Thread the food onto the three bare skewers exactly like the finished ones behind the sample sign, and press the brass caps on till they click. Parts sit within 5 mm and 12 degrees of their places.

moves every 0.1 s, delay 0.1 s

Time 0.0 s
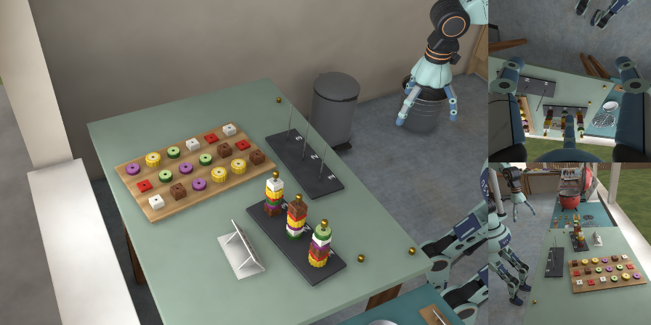C543 R616697515499600500514500401142t500418647i571541647m429541647e697603512

hold
R500499500
Re502504500
Re503509500
Re505514500
R500498500e506516500
Re506518500
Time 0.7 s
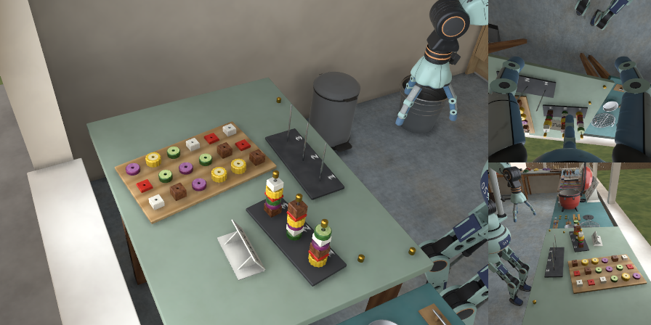C543 R616697515499600500514500401142t500418647i571541647m429541647e698606512

Re506519500
R500500500e505520500
Re504520500
R500500500e504518500
Re503517500
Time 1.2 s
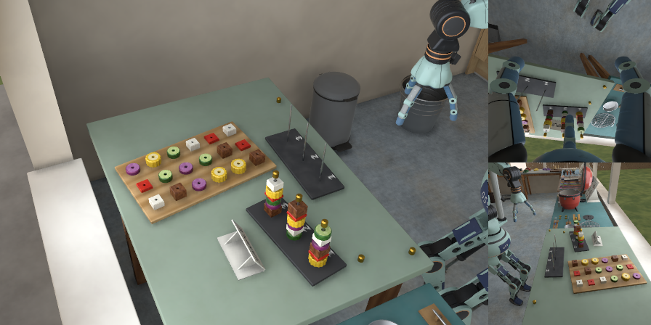C543 R616697515499600500514500401142t500418647i571541647m429541647e701616511

Re502515500
Re501512500
R500501500
Re500505500
R499501500
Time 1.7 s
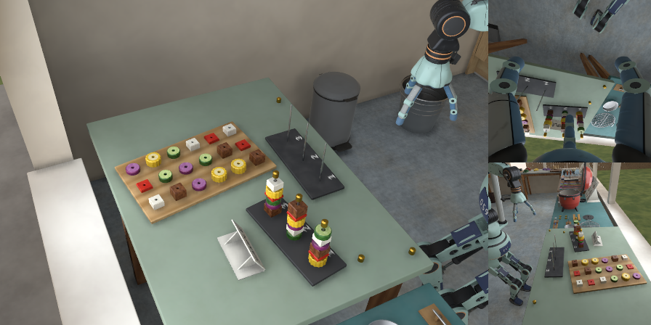C543 R616697515499600500514500401142t500418647i571541647m429541647e702623511

hold
hold
hold
hold
hold
B503497501
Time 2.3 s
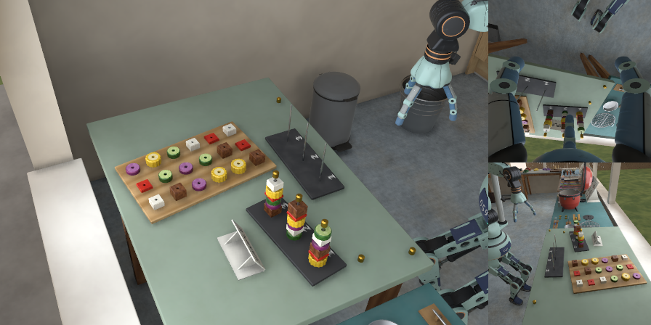C543 R616697515499600500514500401142t500418647i571541647m429541647e702624511

B508494503
B512490505
B516486507
B520482508
B524480510
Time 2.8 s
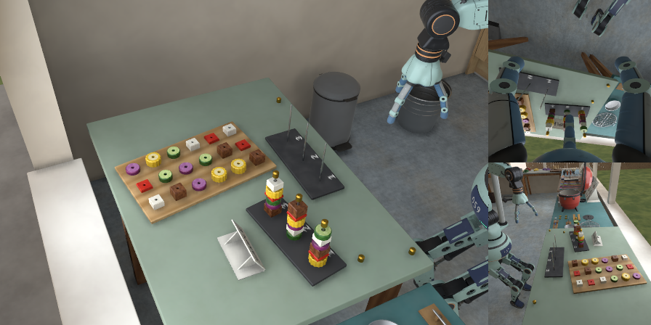C543 R609697518499600500516500401142t500418647i571541647m429541647e697624514

B528477511
B531474513
B534471514
B536470515
B539467516
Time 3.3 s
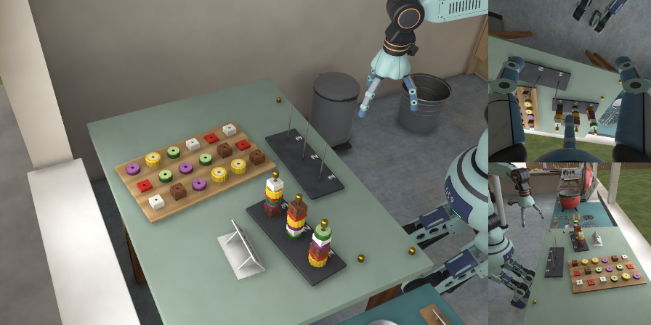C543 R591697524499600500521500402142t500418647i571541647m429541647e679624525

B541466516
B543464517
B545463518
B546462519
B545463519
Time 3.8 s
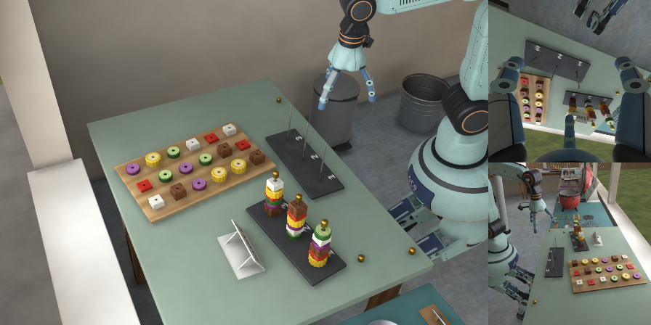C543 R564697532499600500527500404142t500418647i571541647m429541647e653624538

B545463518
B545463518
B544463518
B543464518
B541466517
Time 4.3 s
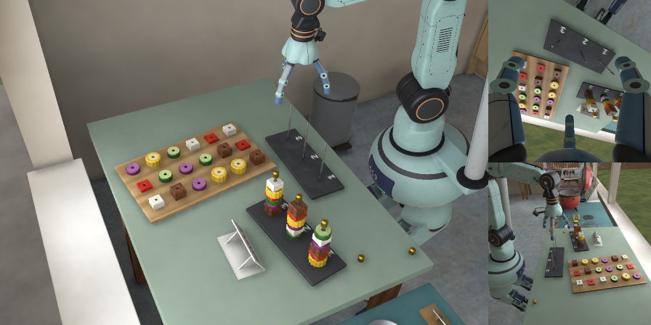C543 R535697538499600500534500406142t500418647i571541647m429541647e624624551

B539468516
B536470514
B533472513
B530475512
B527477511
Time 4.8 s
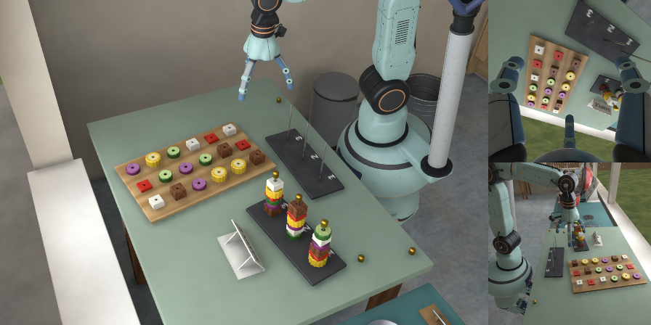C543 R511697542499600500539500408142t500418647i571541647m429541647e598624559

B524480510
B519484508
B515487506
B510491504
B506495503
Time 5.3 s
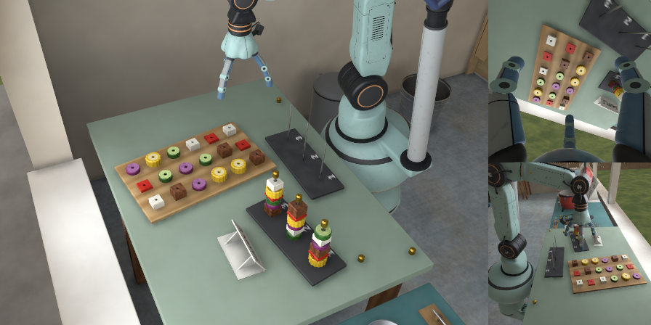C543 R499697543499600500542500409142t500418647i571541647m429541647e583624564

hold
hold
hold
hold
hold
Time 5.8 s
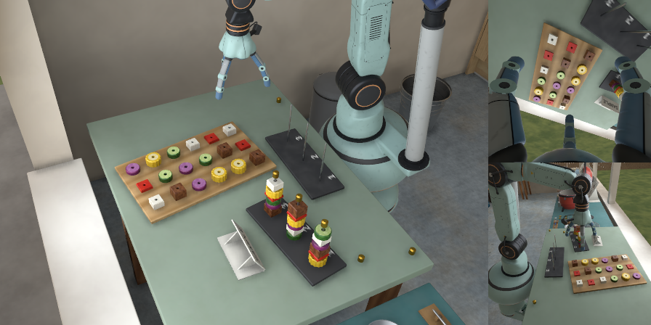C543 R497697543499600500542500409142t500418647i571541647m429541647e581624564

R496503499t500507500i494497500m506497500
R491507497500502500500t500512500i490494500m510494500
R482514495500507500500t500511500i490494500m510494500
R475520494500512500500t500509499i491495499m509495499
R470524492500515500500t500506500i491495500m509495500
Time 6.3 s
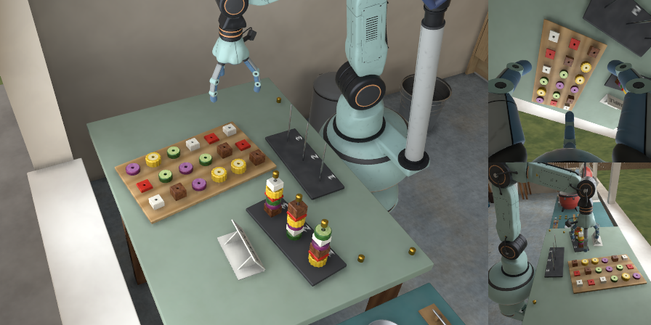C543 R492701542500600500536500407124t500430647i561535647m439535647e576625563

R467526491500517500500t500505500i490495500m510495500
R466526491500518501500t500505500i490494500m510494500
R466526492500518501500t500507500i490494500m510494500
R467526492500517501500t500508500i491494500m509494500
R466527491500518500500t500508500i496498500m504498500
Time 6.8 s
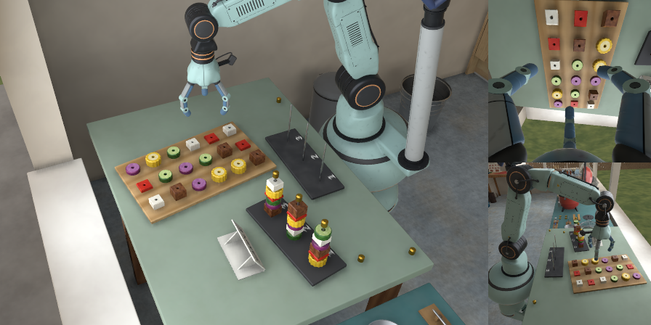C543 R473715538500600500504500400096t500439647i547527647m453527647e557630558

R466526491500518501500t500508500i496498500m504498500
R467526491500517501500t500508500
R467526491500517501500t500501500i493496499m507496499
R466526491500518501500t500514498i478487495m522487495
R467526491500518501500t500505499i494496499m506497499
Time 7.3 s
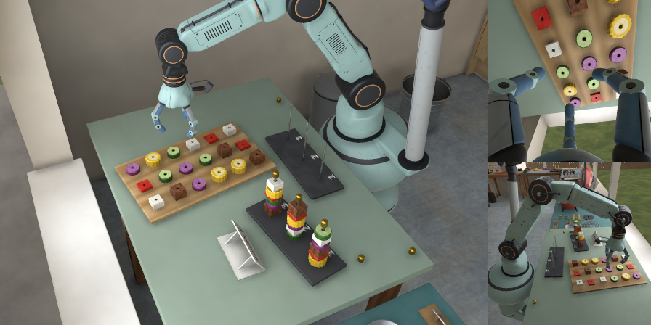C543 R455730533500600501470501405079t500449647i539523646m461523646e537642553

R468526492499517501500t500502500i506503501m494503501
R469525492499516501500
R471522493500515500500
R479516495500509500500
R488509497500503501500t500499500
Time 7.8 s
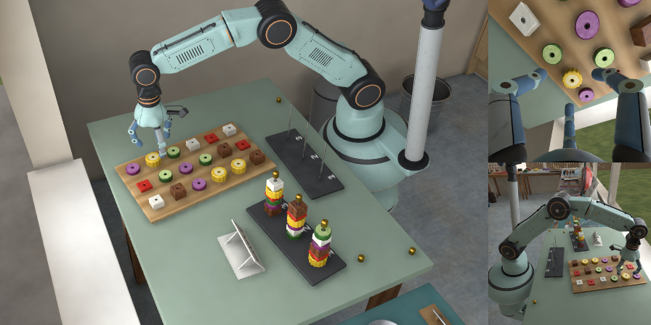C543 R438743529501600500443501418079t500453647i541523647m459523647e520658549

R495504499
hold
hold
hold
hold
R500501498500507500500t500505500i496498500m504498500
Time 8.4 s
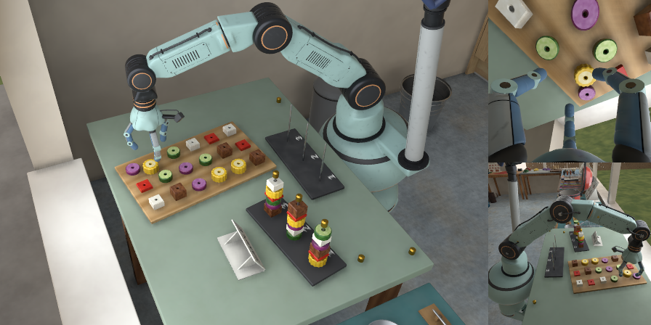C543 R436745528500600500443500418080t500452647i541524647m459524647e518661548

R499502496500514500500
R499504492500517500500t500505500i496498500m504498500
R498506489500517500500t500501500
R498507487500518500500t500510498i487493497m513493497
R498506488500518500500t500501500i498499500m502499500
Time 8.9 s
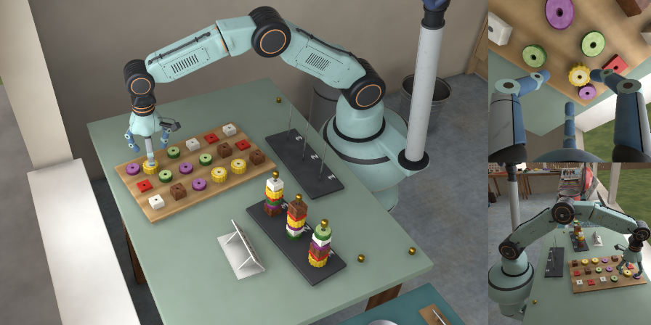C543 R435747524500600500423500436071t500457647i537522647m463522647e517663547

R498505491500517500500t500512497i485491496m515491496
R499503495500515501500t500497501i504502501m496502501
R500502498500509501500
R500500499500503500500
hold
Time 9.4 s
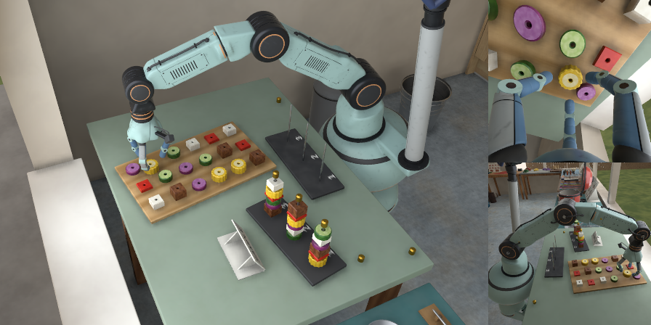C543 R435749521500600500409500458061t500460646i533519646m467519646e516665545

hold
hold
R500510500t500512500i490494500m510494500
R500519499
R500516499t500512500i490494500m510494500
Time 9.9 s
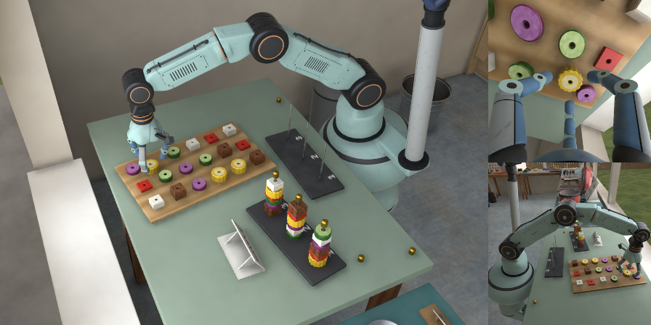C543 R435751521500600500409500458056t500465647i531518647m469518647e515666545

R500508499t500502500i499499500m501499500
Rt500504498i495497498m505497498
Rt500508497i490494496m510495496
Rt500512496i485492494m515492494
R500499500
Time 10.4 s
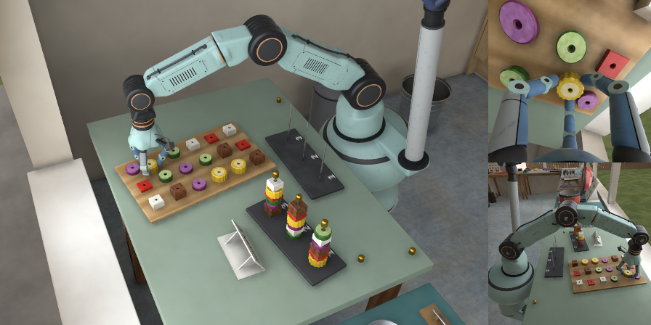C543 R435755521500600500409500458039t500473646i524514646m476514646e514668544

R500497500i487493495
R501494500
R503488500
R508483499
R524479498
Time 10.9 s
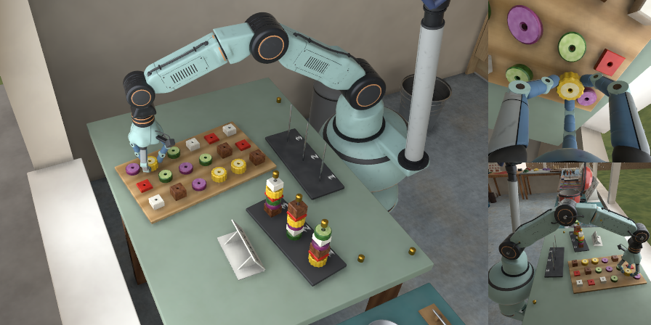C543 R436751521500600500409500458038t500474646i523514646m476514646e515666545

R540477497
R549479497
R553482497
R554484496
R553484496
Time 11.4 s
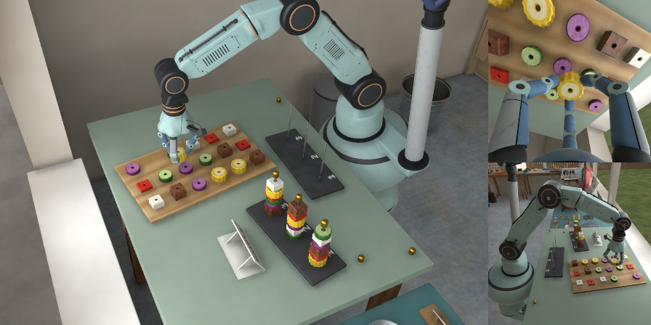C543 R459740519499600500409499458038t500474646i523514646m476514646e532647547

R554484496
R555484496
R553485496
R554485495
R555485495
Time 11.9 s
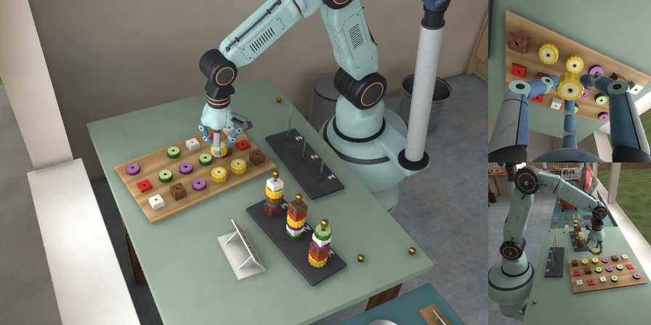C543 R488732516499600500409499458038t500474646i523514646m476514646e555632552

R554484496
R554484496
R554484496
R553485496
R554485495
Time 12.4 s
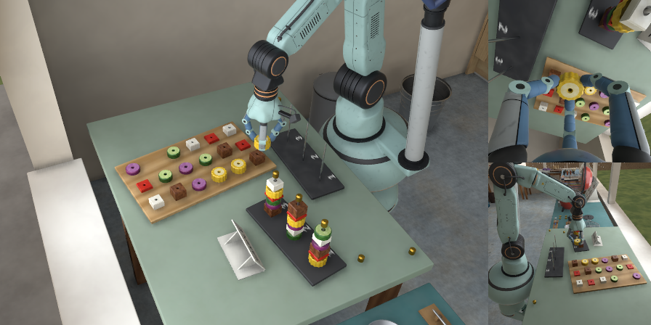C543 R518724513499600500409499458038t500474646i523514646m476514646e576625564

R553485495500500499500
R554485495
R554487496
R550490496i488492495
R539494496
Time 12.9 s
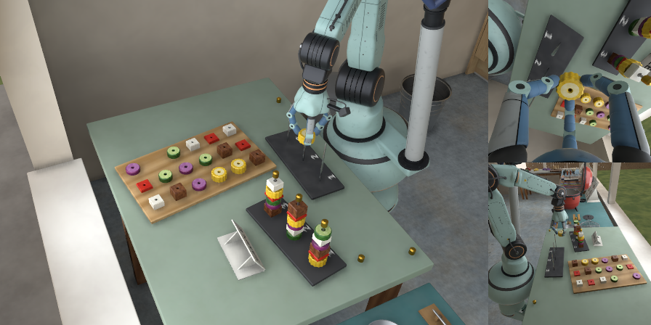C543 R547717511499600500409499458038t500474646i523514646m476514646e586624581

R526497497
R512498498
hold
hold
R500500500
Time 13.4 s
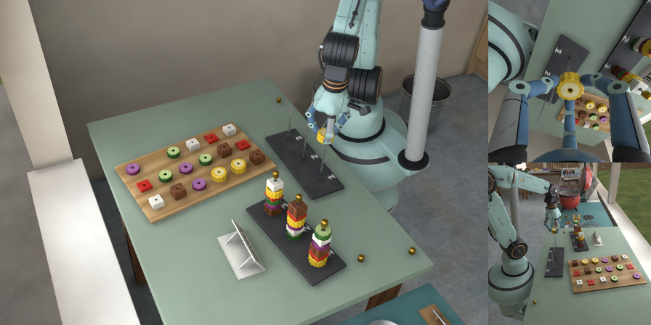C543 R557715510500600500409500458038t500474646i524513646m477514646e584626588

hold
hold
R501504500
R503507501501500499500
R503507501502500498500
R501505500
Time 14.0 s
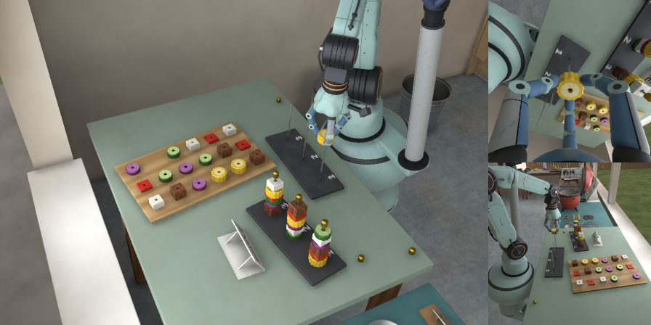C543 R557717510500600500409500458038t500474646i524513646m477514646e584625587

R500507500
R500511501
R500511500
R500513500
R500523500
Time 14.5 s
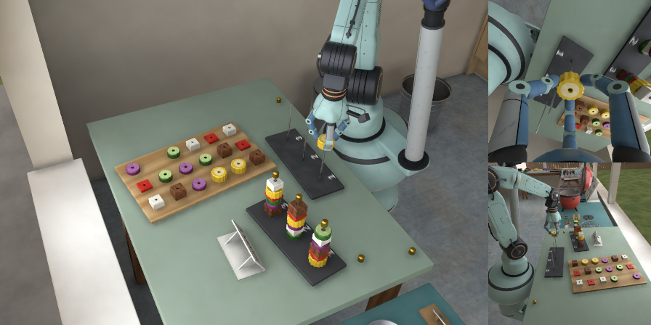C543 R558722510502600502409503458038t500474646i524513646m477514646e583625584

R501535500
R501541500
R500540500
R500532501
R500523501
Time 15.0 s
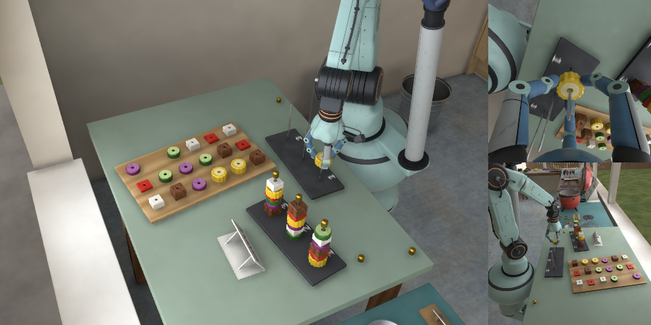C543 R558740510502600502409503458038t500474646i524513646m477514646e579624574

R500511500
R500503500
hold
hold
hold
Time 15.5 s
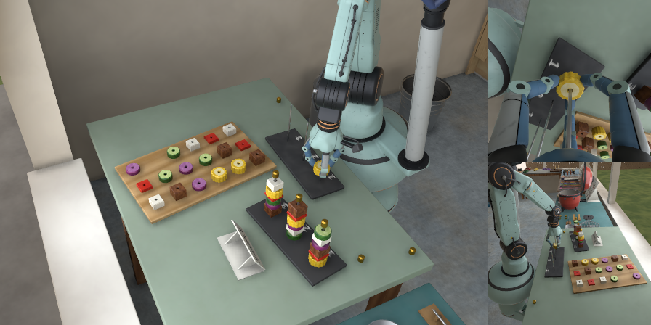C543 R558746510502600502409503458038t500474646i524513646m477514646e577625569

R500499500t500505498i494496498m506496498
Rt500501500i499500500m501500500
R500499500t500498500i502501500m498501500
R500498500t500496500i503502500m497502500
R500491500t500488500i509505500m491505500
R499482500t500488500i510506500m490506500
R495467499
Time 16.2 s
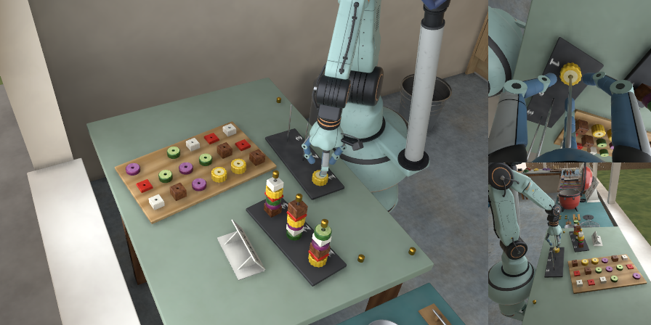C543 R558743510502600501409502458052t500466646i529517646m471517646e578624571

R491455499t500496500i504502500m496502500
R486450499500499500500
R480455498500498500500
R467474497501495500500
R453495496501493500500
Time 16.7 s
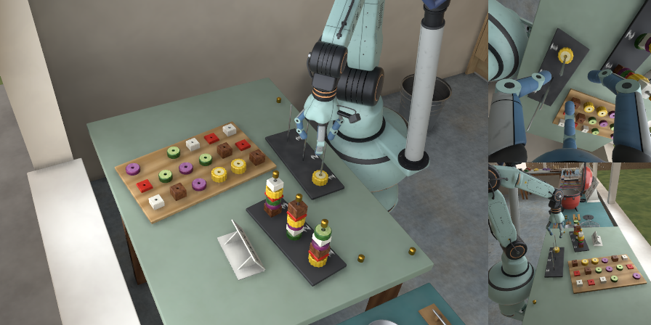C543 R550720510502600500410502456065t500459646i535520646m465520646e584625582

R447510495500492500500
R446515495500491500500
R447516496500491501500
R446516496500491501500
R445516496500492501500
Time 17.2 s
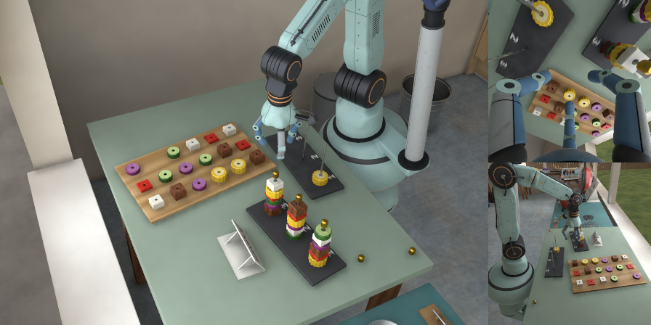C543 R525724508503600501418503443065t500459646i535520646m465520646e576625565

R445517496500492502500
R445517496500491502500
R446516496500491501500
R447516496499491501500
R448517496499491501500
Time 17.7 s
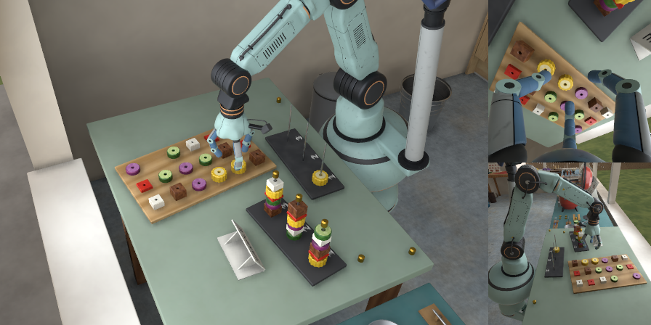C543 R493733506502600501429502430065t500459646i535520646m465520646e557632550

R447517496500492502500
R447517496500492502500
R446517496499491501500
R445517496499491501500
R446517496500492501500
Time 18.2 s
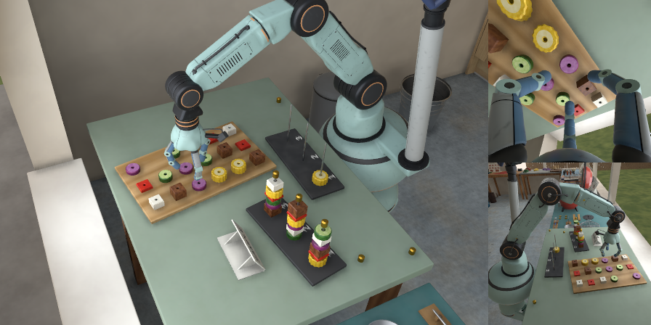C543 R464741504502600500441501419065t500459646i535520646m465520646e537645542

R447517496500492501500
R448518496499491502500
R450518496499492502500
R464514497500496501500
R477511499500498501500
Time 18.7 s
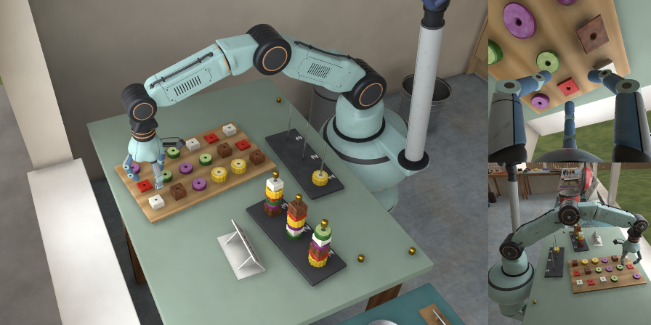C543 R437749502501600500453500412065t500459646i535520646m465520646e516670536

R488506500
R496503500
hold
hold
hold
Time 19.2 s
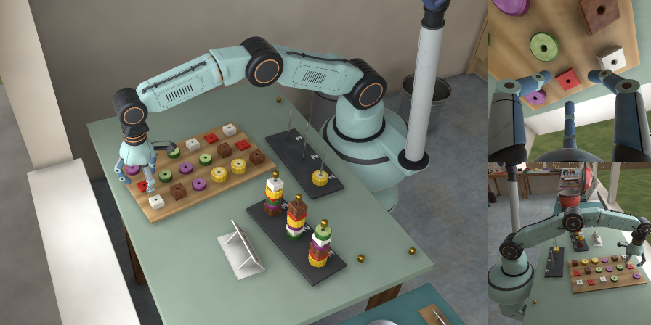C543 R433752502500600500454500411065t500459646i535520646m465520646e512678535

R500509500t500511501i490495501m510494501
R500517500
R500515500t500512500i490494500m510494500
R500507500t500512500i489494500m511494500
Rt500504499i495497499m505497499
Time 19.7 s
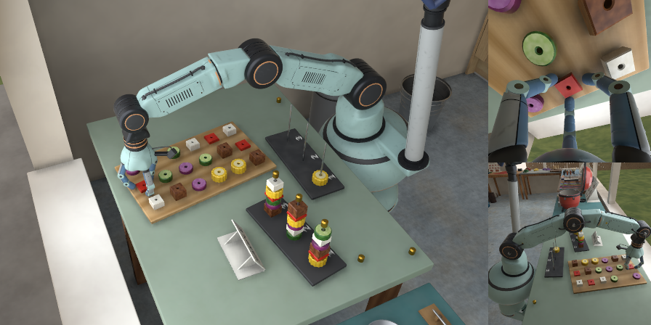C543 R432756502500600500454500411043t500471647i526515647m474515647e511679535

Rt500506498i492496497m509495497
R501503500t500509495i490494494m514491493
Rt500510496
hold
Ri494496497m509491495
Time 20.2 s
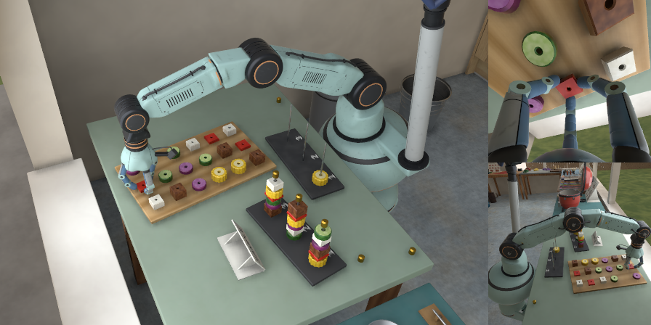C543 R433757502500600500454500411033t500474646i518511644m479515645e511679535

R500498500m508490496
R500495500i495496498
R502489500t500508497i497498499m506491497
R506484501t500507498i499499500m503492498
R520480502500501500500m504491498
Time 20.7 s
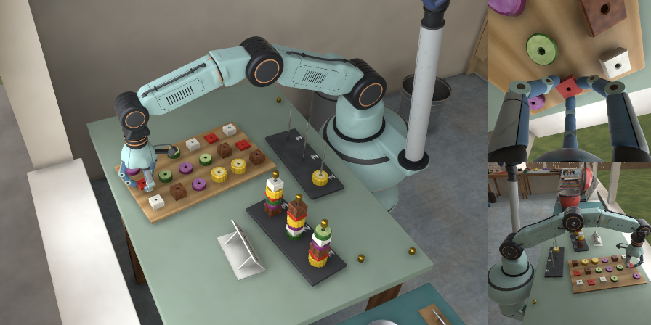C543 R433754502500600500454500411033t500474646i518511644m479514646e512678535

R535478502
R546479503500501500500t500508497m505491497
R550483504500501500500t500509497i497497499m507490496
R551485504500502499500t500510496i496496498m509489495
R551485504m510489494
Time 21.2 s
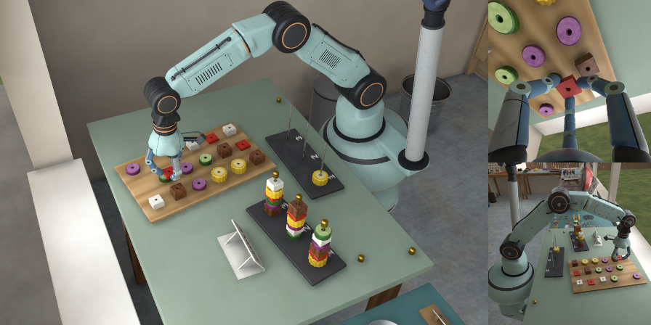C543 R455744503499600500452499412033t500474646i518511644m478513646e527655539

R551485503500502499500
R550485503t500511496m509489495
R550486504501501499500
R550486504501502499500
R551485503
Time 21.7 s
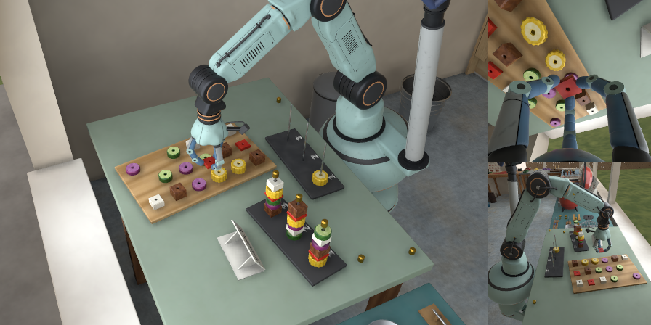C543 R483736505499600500450499414032t500474646i518510644m478513646e547637546

R550486503500502499500t500511495i497498499m508488495
R550486504
R550486504500501499500
R550486503501502499500
R551485503
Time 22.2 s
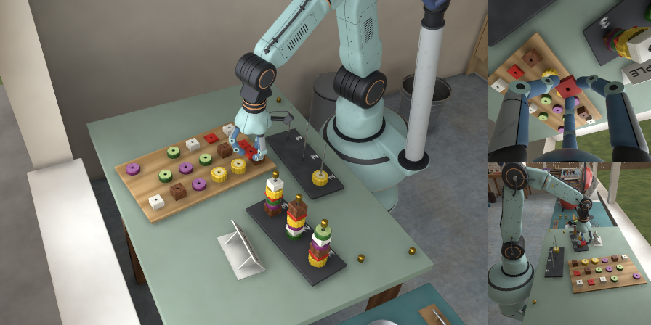C543 R510729507499600500447499415032t500474646i518510644m478513646e567627557

R551485503500502499500
R549486503
R550486503500502498500t500510496i498498499
R550487503
R550489503500501499500
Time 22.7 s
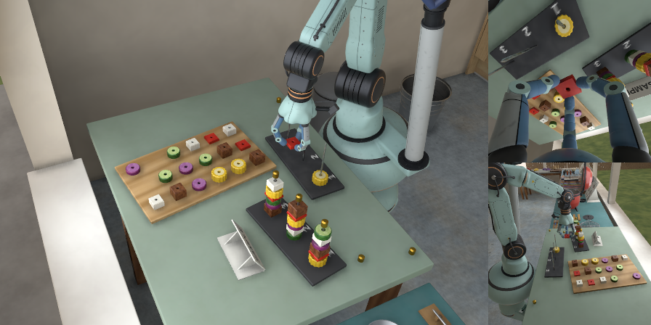C543 R539721509499600500444499417032t500474646i518510644m478512646e582624573

R546492503500502499500
R536495502
R523497500t500511496i499498500m508488495
R510498499
R503499499
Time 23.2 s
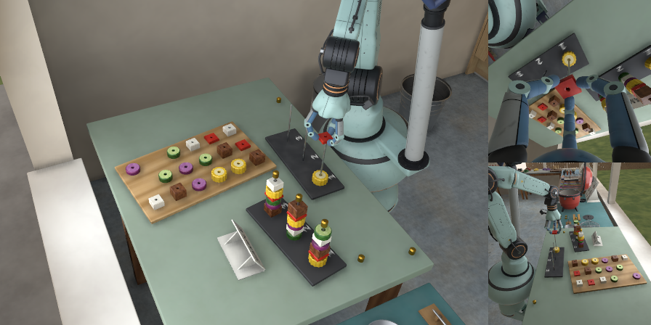C543 R557718510499600500442499418033t500473646i518510645m478512646e583625587

hold
hold
R500500500
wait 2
R500503499500498500500
R501507499500497500500
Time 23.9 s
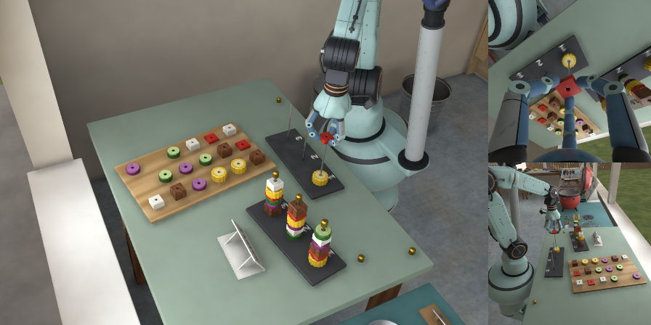C543 R558718510500600500442500418033t500473646i518510645m478512646e583625587

R501510499500498500500
R500512500
R500511500
R500511500
R500521501
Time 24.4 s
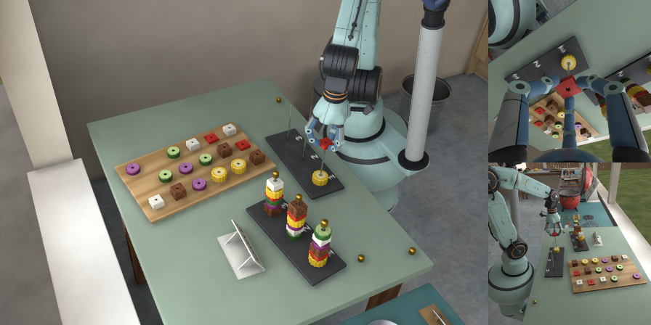C543 R558723509500600500445500417033t500473646i518510645m478512646e582625584

R500533501
R500539500
R501537500
R501530500
R500520500
